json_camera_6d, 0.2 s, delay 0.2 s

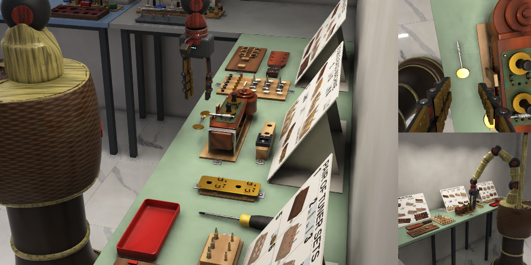R -2 -123 1627, 3 87 50, 93 16 -33, 46. Camera 779, 0 -88 -47
{"arm": {"position": [-0.002, -0.123, 1.627], "rotation": [0.361, -0.475, 0.803, 0.932, 0.158, -0.325], "gripper": 0.046}}

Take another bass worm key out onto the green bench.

{"arm": {"position": [0.007, -0.118, 1.591], "rotation": [0.816, -0.298, 0.496, 0.578, 0.378, -0.723], "gripper": 0.046}}
